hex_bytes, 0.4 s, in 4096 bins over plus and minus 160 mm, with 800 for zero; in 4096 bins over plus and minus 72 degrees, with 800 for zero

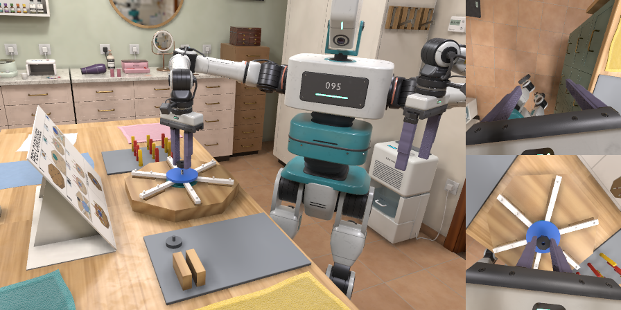R -138 460 1030, 0 100 0, -85 0 52, 33. L 468 335 833, 0 100 -1, -76 0 -64, 115. Base. Camera 1442, 2 38 92, 100 -5 0

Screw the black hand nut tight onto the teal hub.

8007F48237FF7FF7FBFFF8008008008008008001A3800800800
